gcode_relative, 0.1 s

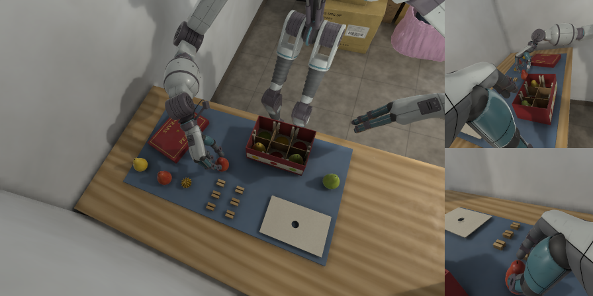R 683 -15 79, -20 54 -82, 92 38 3, 18, tips 22 31 153, 23 84 155, 8 55 93. L 385 401 274, -9 -33 -94, -72 67 -17, 119, tips 21 14 152, 30 -130 154, 6 -130 154. Base. Camera 930 300 965, -30 -34 -89, -55 83 -13

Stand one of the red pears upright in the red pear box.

T1 G91 G1 X0.0 Y0.0 Z0.0 A0.0 B0.0 C0.0 S12.9
T1 M100 (index) 0.1 -1.2 0.0
